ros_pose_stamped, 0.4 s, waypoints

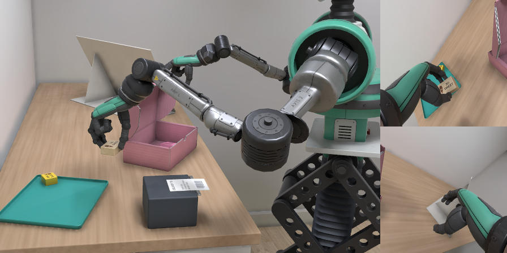R 566 -190 1012, 33 2 -94, 94 8 33, 66, tips 15 6 125, 24 87 126, 6 87 125, -10 40 66, -21 39 60. L 524 351 984, -1 1 -100, -100 -3 1, 33, tips 16 -20 124, 24 -69 125, 6 -68 126, -10 -41 57, -22 -41 52. Base. Camera -6 1339 1403, 30 -90 -31, -94 -33 5
right_pose: {position: {x: 0.5664, y: -0.1899, z: 1.0118}, orientation: {x: 0.668, y: 0.725, z: 0.123, w: 0.117}}
right_gripper: {position: 0.0657}
right_thumb: {thumb_x: 0.0151, thumb_y: 0.0062, thumb_z: 0.1249}
right_index: {index_x: 0.0236, index_y: 0.0867, index_z: 0.1256}
right_middle: {middle_x: 0.0059, middle_y: 0.0872, middle_z: 0.1254}
right_ring: {ring_x: -0.0103, ring_y: 0.0398, ring_z: 0.0661}
right_little: {little_x: -0.0214, little_y: 0.0386, little_z: 0.0596}
left_pose: {position: {x: 0.5242, y: 0.3509, z: 0.9835}, orientation: {x: -0.717, y: 0.697, z: 0.007, w: 0.002}}
left_gripper: {position: 0.0333}
left_thumb: {thumb_x: 0.0155, thumb_y: -0.0203, thumb_z: 0.1242}
left_index: {index_x: 0.0239, index_y: -0.0689, index_z: 0.1253}
left_middle: {middle_x: 0.0060, middle_y: -0.0683, middle_z: 0.1258}
left_ring: {ring_x: -0.0102, ring_y: -0.0414, ring_z: 0.0567}
left_little: {little_x: -0.0217, little_y: -0.0413, little_z: 0.0518}
base: {forward: 0.0000, left: 0.0000, turn_left: 0.000}

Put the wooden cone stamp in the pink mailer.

right_pose: {position: {x: 0.5660, y: -0.1903, z: 1.0123}, orientation: {x: 0.668, y: 0.725, z: 0.123, w: 0.118}}
right_gripper: {position: 0.0654}
right_thumb: {thumb_x: 0.0152, thumb_y: 0.0063, thumb_z: 0.1249}
right_index: {index_x: 0.0236, index_y: 0.0858, index_z: 0.1248}
right_ring: {ring_x: -0.0104, ring_y: 0.0397, ring_z: 0.0661}
right_little: {little_x: -0.0210, little_y: 0.0391, little_z: 0.0591}
left_pose: {position: {x: 0.4435, y: 0.2786, z: 0.9821}, orientation: {x: -0.696, y: 0.718, z: 0.009, w: 0.002}}
left_gripper: {position: 0.0184}
left_thumb: {thumb_x: 0.0161, thumb_y: -0.0339, thumb_z: 0.1216}
left_index: {index_x: 0.0225, index_y: -0.0624, index_z: 0.1235}
left_middle: {middle_x: 0.0064, middle_y: -0.0608, middle_z: 0.1226}
left_ring: {ring_x: -0.0103, ring_y: -0.0424, ring_z: 0.0562}
left_little: {little_x: -0.0216, little_y: -0.0421, little_z: 0.0509}
base: {forward: 0.0001, left: 0.0001, turn_left: 0.000}
